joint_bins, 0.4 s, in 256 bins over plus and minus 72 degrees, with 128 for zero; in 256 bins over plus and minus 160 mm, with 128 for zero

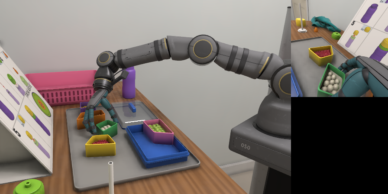R joints 62 68 16 39 27 76 -52, 463 -366 36, -7 48 -87, 100 0 -8, 69, tips 13 -2 105, 18 80 106, 3 80 106. Torso joints 489. Base. Camera 851 223 368, -65 -69 -32, -73 69 2

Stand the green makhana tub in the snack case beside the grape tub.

130 101 130 171 127 92 110 219 128 128 128 128 128 128 128 128 128 128 128 128 128
